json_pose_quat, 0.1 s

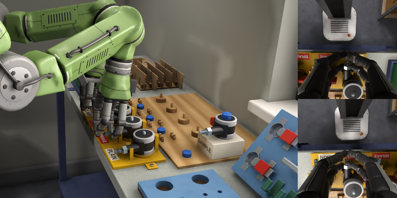R 286 -62 31, -18 0 -98, 0 100 0, 0, tips 18 -6 146, 18 7 146, -18 13 146, -18 -16 147. L 287 105 30, -18 0 -98, 1 100 0, 0, tips 18 5 146, 18 -8 146, -18 -14 147, -18 15 147. Base. Camera 60 -878 442, 35 86 -36, 93 -36 5
{"right": {"position": [0.286, -0.062, 0.031], "rotation": [0.088, -0.001, -0.996, 0.000], "gripper": 0.000, "thumb": [0.018, -0.006, 0.146], "index": [0.018, 0.007, 0.146], "middle": [-0.018, 0.013, 0.146], "ring": [-0.018, -0.016, 0.147]}, "left": {"position": [0.287, 0.105, 0.030], "rotation": [0.089, -0.003, -0.996, 0.000], "gripper": 0.000, "thumb": [0.018, 0.005, 0.146], "index": [0.018, -0.008, 0.146], "middle": [-0.018, -0.014, 0.147], "ring": [-0.018, 0.015, 0.147]}, "base": [0.000, 0.000, 0.000]}

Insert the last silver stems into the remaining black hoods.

{"right": {"position": [0.288, -0.062, 0.031], "rotation": [0.087, -0.001, -0.996, 0.000], "thumb": [0.018, -0.003, 0.145], "index": [0.018, 0.004, 0.145], "middle": [-0.018, 0.007, 0.145], "ring": [-0.018, -0.010, 0.145]}, "left": {"position": [0.290, 0.105, 0.031], "rotation": [0.088, -0.003, -0.996, 0.000], "thumb": [0.018, 0.003, 0.144], "index": [0.018, -0.005, 0.145], "middle": [-0.018, -0.009, 0.145], "ring": [-0.018, 0.009, 0.145]}}
